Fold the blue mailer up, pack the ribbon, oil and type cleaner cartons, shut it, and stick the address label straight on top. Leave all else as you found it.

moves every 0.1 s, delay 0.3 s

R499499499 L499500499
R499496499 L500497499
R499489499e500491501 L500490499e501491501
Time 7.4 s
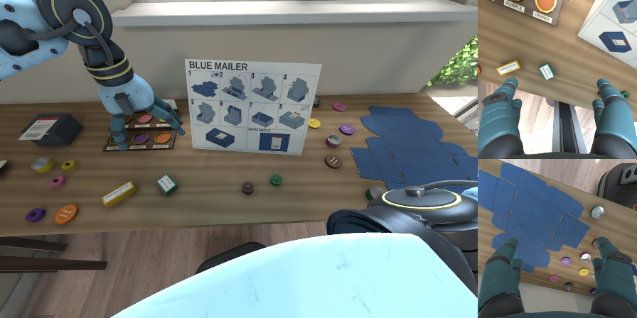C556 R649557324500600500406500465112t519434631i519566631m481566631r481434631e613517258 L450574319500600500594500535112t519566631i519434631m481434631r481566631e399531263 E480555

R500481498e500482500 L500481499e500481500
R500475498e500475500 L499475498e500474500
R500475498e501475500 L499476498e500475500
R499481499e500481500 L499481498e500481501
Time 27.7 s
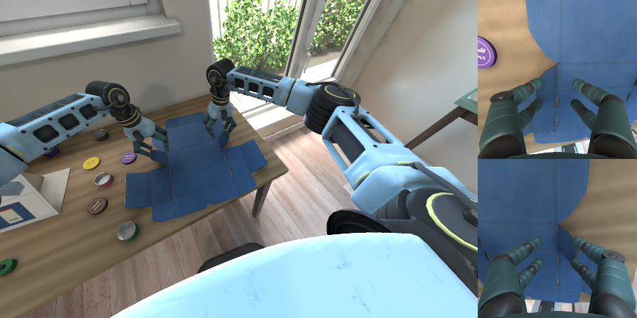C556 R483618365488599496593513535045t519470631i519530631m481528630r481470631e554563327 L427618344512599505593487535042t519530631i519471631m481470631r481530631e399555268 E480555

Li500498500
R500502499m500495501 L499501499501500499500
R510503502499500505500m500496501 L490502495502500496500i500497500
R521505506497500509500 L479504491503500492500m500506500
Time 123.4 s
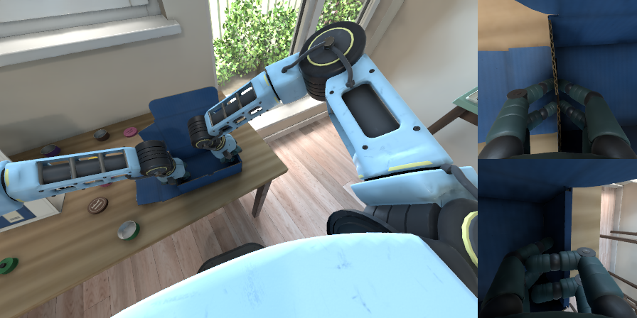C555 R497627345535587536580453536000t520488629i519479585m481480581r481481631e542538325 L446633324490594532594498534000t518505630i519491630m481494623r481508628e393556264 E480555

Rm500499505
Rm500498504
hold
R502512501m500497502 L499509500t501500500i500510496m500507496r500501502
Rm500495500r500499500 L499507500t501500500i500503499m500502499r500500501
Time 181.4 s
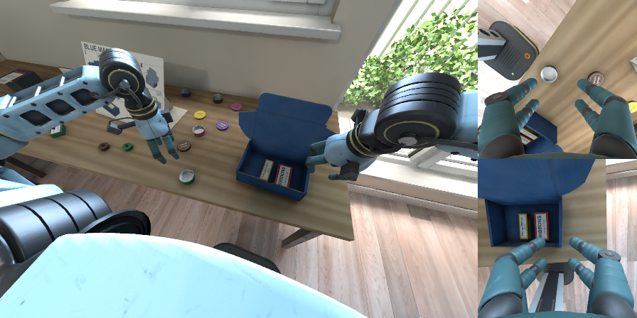C556 R564585301498596527593511466034t519475631i519525631m481525631r481475631e621529235 L448598326501600500459501591058t518537631i519462631m481463631r481537631e385556285 E520555

R543477478
R528485486500500501500
R513493493
hold
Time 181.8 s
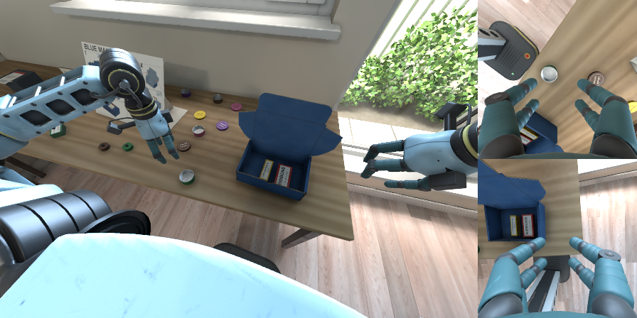C556 R582575293494595530592517466034t519475631i519525631m481525631r481475631e626541213 L448597326500600500459500591058t518537631i519462631m481463631r481537631e385556286 E520555

hold
R500500499
hold
hold
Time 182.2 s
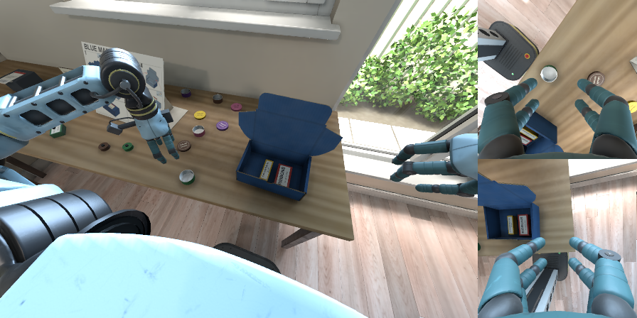C556 R587572290493595530592517466034t519475631i519525631m481525631r481475631e626543210 L448598326500600500459500591058t518537631i519462631m481463631r481537631e385556286 E520555

hold
hold
R499500500
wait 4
B501505501
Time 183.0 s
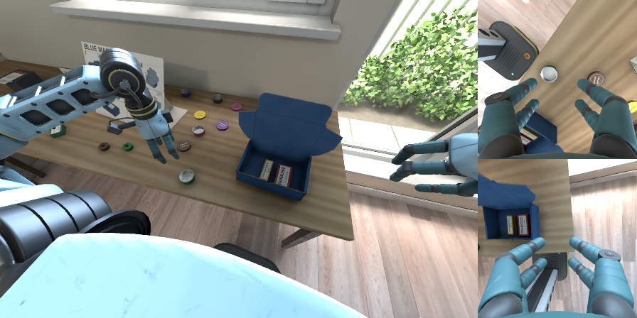C556 R587572290493595530592517466034t519475631i519525631m481525631r481475631e626542210 L448598326500600500459500591058t518537631i519462631m481463631r481537631e385556286 E520555

B504516503
B508529505
B511541507
B513550509
B515558511
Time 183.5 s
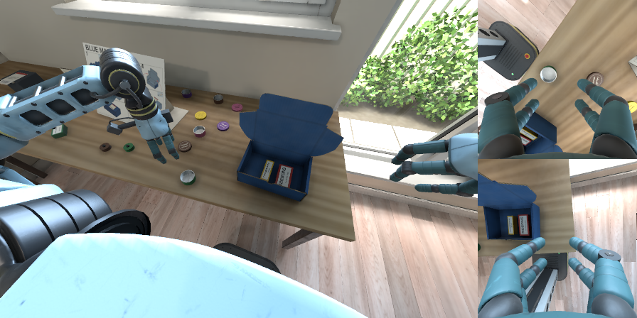C555 R586573291493595530592518466034t519475631i519525631m481525631r481475631e623542213 L448597327500600500459500591058t518537631i519462631m481463631r481537631e382556288 E520555

B516563512
B516566512
B516566512
B516563511
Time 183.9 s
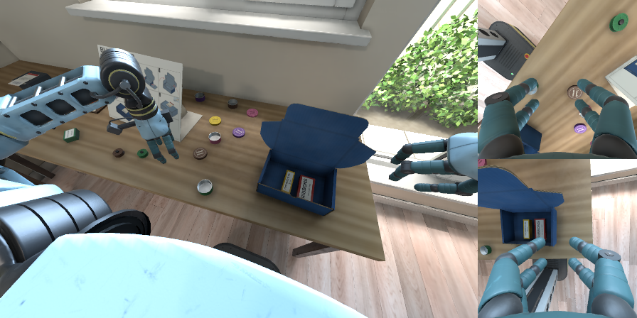C556 R587572291493595530592517466034t519475631i519525631m481525631r481475631e623542213 L448598327500600500459500591058t518537631i519462631m481463631r481537631e382556287 E520555

B515558510
B513551509
B511542508
B508530506
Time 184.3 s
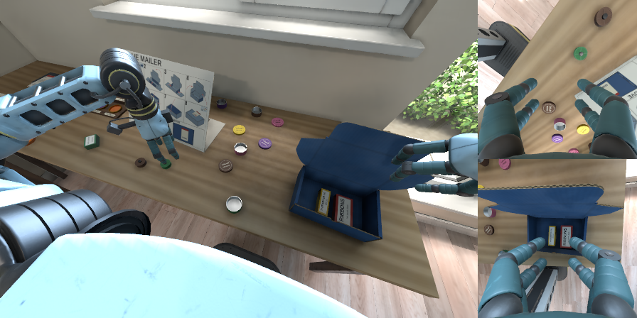C556 R587572290494595530592517465034t519475631i519525631m481525631r481475631e627542210 L449598326501600500459501591058t518537631i519462631m481463631r481537631e386556285 E520555

B505517503
R503500497
hold
hold
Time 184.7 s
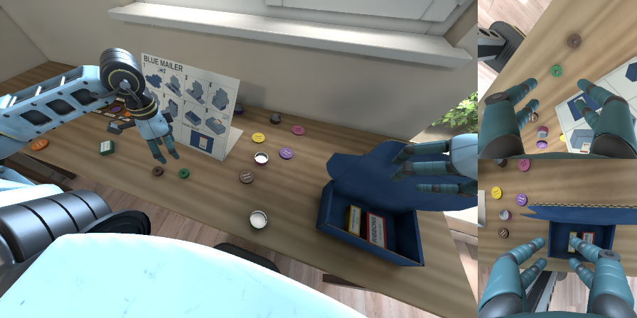C556 R587572290494595530592517465034t519475631i519525631m481525631r481475631e627542210 L449598326501600500459501591058t518537631i519463631m481463631r481537631e386556285 E520555

hold
hold
hold
hold
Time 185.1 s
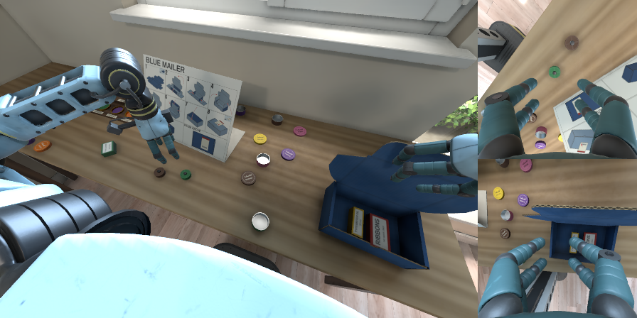C556 R587572290493595530592517466034t519475631i519525631m481525631r481475631e626542211 L448597327500600500459500591058t518537631i519462631m481463631r481537631e384556286 E520555

hold
L477503507t500510500i500491500m500491500r500510500
L453506516t500517500i500484500m500484500r500517500
L434508522500499500500
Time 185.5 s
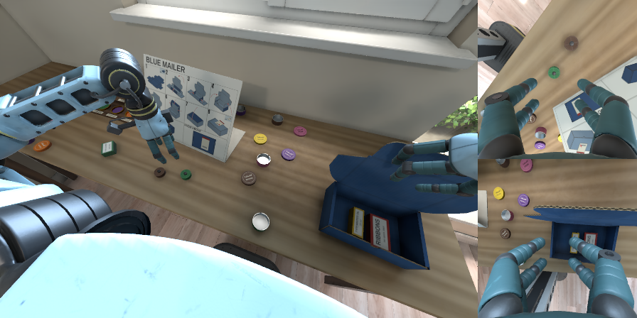C556 R587572290493595530592517466034t519475631i519525631m481525631r481475631e626542210 L448598326500600500459500591058t518537631i519462631m481463631r481537631e385556286 E520555

L429506524m500490500
L428505524
L429504524
L429503524
